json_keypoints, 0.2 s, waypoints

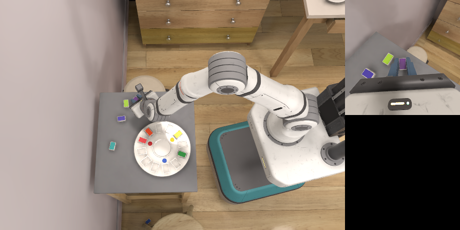R 601 -264 821, 32 -60 -73, -89 -46 0, 19. Base. Camera 570 260 2072, -7 -32 -95, -97 24 0
{"arm": {"points": [563.0, -192.1, 909.2, 618.2, -255.5, 821.4, 583.6, -273.4, 821.2]}, "base": [0.0, 0.0, 0.000]}

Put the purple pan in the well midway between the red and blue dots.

{"arm": {"points": [562.7, -196.0, 940.2, 616.5, -252.5, 847.5, 587.7, -270.4, 847.9]}}
